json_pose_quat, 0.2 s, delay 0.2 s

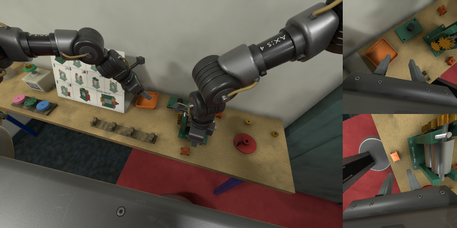R 376 -20 991, 0 -1 -100, 99 -13 0, 37. L 550 227 1003, 30 -38 -88, -78 -63 0, 51. Base. Head 12 54. Camera 121 18 1484, 57 12 -81, 21 -98 0
{"right": {"position": [0.376, -0.020, 0.991], "rotation": [0.002, 0.750, 0.661, -0.003], "gripper": 0.037}, "left": {"position": [0.550, 0.227, 1.003], "rotation": [0.108, 0.874, -0.418, 0.224], "gripper": 0.051}, "base": [0.000, 0.000, 0.000], "head": [0.215, 0.946]}

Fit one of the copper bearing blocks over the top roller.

{"right": {"position": [0.367, 0.011, 0.938], "rotation": [-0.001, 0.685, 0.728, -0.002], "gripper": 0.033}, "left": {"position": [0.554, 0.238, 0.982], "rotation": [0.108, 0.879, -0.402, 0.234], "gripper": 0.048}}
